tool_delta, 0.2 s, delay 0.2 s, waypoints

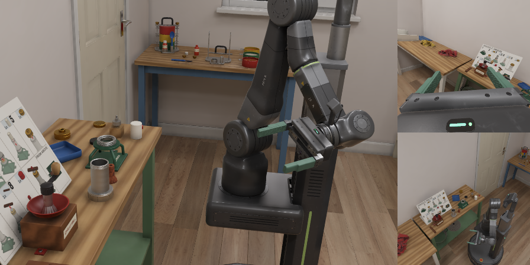R 195 454 988, -91 11 -40, -41 -32 85, 110. Base. Camera 737, 2 39 92, 100 -5 0

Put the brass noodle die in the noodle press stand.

R496510519500500500497 B500500500
